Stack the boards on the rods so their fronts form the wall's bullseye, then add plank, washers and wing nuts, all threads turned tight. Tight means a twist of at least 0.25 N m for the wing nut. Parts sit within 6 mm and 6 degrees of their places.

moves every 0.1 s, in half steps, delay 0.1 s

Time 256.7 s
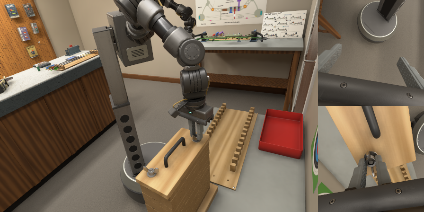C530 R516615388500600500442500582019e478504419 L536610652468585457420500561110e502512688

R503504499500608500500
R503504499500608500500
R503504499501602498500
R503504499501566498500
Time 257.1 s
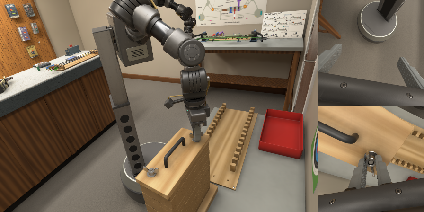C530 R516615387500600499503501600019e476507417 L536610652468585457420500561110e502512688

hold
R502504501500506500500
hold
hold
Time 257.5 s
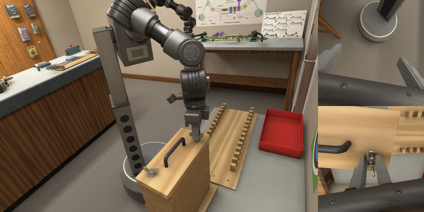C530 R516615387500600500532500595019e474509417 L536610652468585457420500561110e502512688

R500502500500500500510
R499498502500500500508
R499490502
R497480501
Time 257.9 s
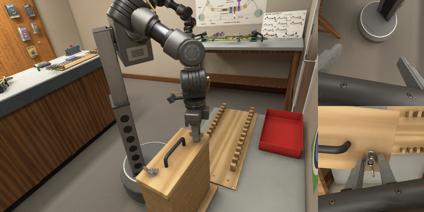C530 R516615388500600500532500595029e474509417 L536610652468585457420500560110e502512688

R497468501
R498462499500500500473
R497472485
R491490470
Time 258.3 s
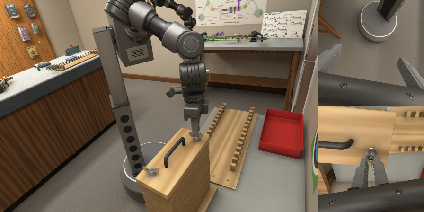C530 R516608387500600499532501595000e472505418 L536610652468585457420500560110e502512688

R479504475
R473510492
R472516519500494500500
R481520540500486500500
